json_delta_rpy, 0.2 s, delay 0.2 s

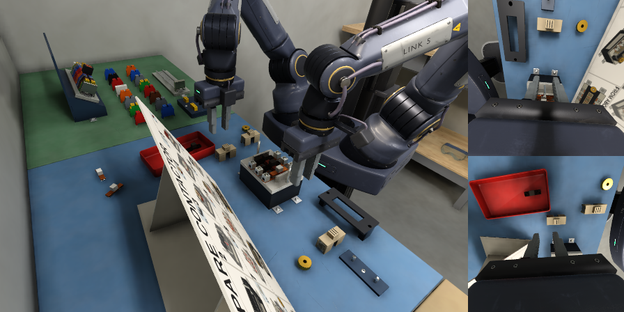R 454 -107 118, 0 0 -100, -99 12 0, 27. L 433 139 108, 0 0 -100, 99 -16 0, 27. Camera 834 342 479, -55 -56 -61, -74 67 5

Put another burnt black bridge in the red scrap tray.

{"right": {"position": {"x": -10.9, "y": 50.5, "z": 0.0}, "rotation": {"roll": -0.1, "pitch": 0.0, "yaw": -0.8}}, "left": {"position": {"x": 4.6, "y": 30.4, "z": 0.5}, "rotation": {"roll": -0.2, "pitch": 0.1, "yaw": 0.2}}}
